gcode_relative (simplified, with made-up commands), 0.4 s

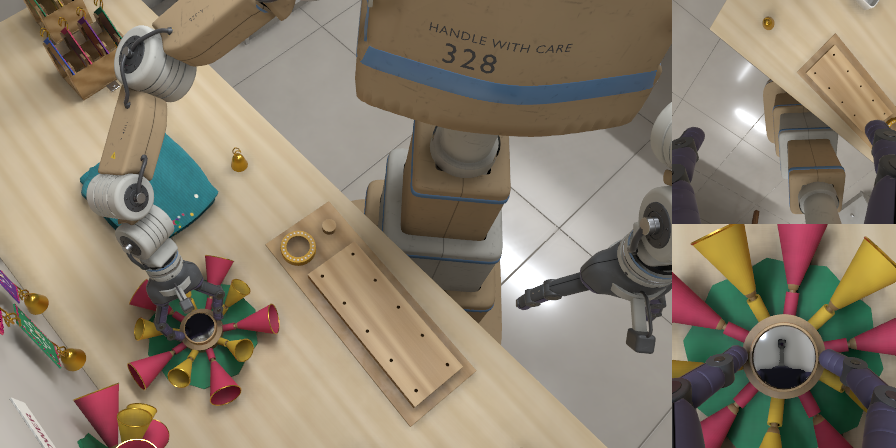R 361 -458 46, 34 25 -91, 59 -81 0, 58, tips 0 -38 146, 0 37 146. L 400 91 426, 0 0 -100, 0 -100 0, 126, tips 0 75 146, 0 -74 147. Base. Camera 658 -201 1130, -43 -2 -90, -9 100 2

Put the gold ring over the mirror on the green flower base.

T1 G91 G1 X-8.4 Y-5.7 Z22.1 A-0.5 B-0.5 C1.2 S58.6
